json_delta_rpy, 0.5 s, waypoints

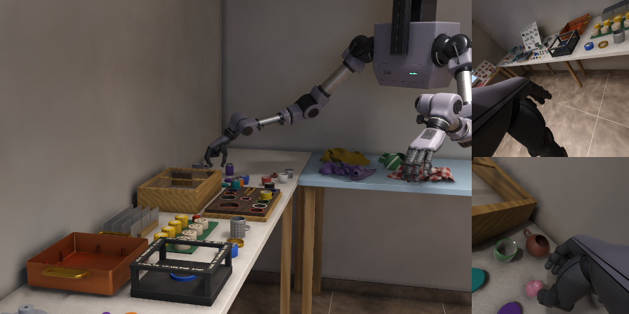R 504 -657 77, 0 0 -100, 73 -69 0, 35, tips 15 22 125, 23 72 126, 5 72 126, -11 40 66, -27 38 59. L 593 425 246, 0 0 -100, -100 0 0, 96, tips 15 12 123, 26 -105 124, 5 -106 125, -16 -106 122, -40 -102 103. Base. Camera 2035 1323 628, -63 -75 -20, -77 64 0

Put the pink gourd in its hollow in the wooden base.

{"right": {"position": {"x": 1.5, "y": -1.3, "z": -18.0}, "rotation": {"roll": -0.2, "pitch": 0.0, "yaw": -0.1}, "grip": 0.31, "thumb": {"thumb_x": 0.0, "thumb_y": 3.5, "thumb_z": 0.0}, "index": {"index_x": -0.5, "index_y": -4.5, "index_z": 0.0}, "middle": {"middle_x": 0.0, "middle_y": -4.5, "middle_z": 0.0}, "ring": {"ring_x": -0.1, "ring_y": 0.6, "ring_z": 0.1}, "little": {"little_x": -0.2, "little_y": -0.5, "little_z": -0.5}}, "left": {"position": {"x": -0.1, "y": 0.3, "z": 0.0}}, "base": {"forward": -0.2, "left": 0.5, "turn_left": 0.0}}
